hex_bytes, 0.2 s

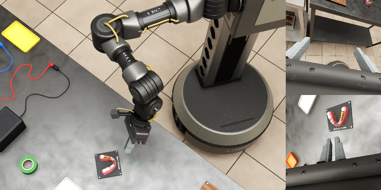R -19 1481 529, -30 85 -44, -25 38 89, 8. L 704 1362 647, -68 62 -39, -62 -20 76, 110. Camera 1578, 2 90 44, 100 -2 0

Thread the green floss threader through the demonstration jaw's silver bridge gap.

7EF7FA7FD800800800EA9800801801800800800000
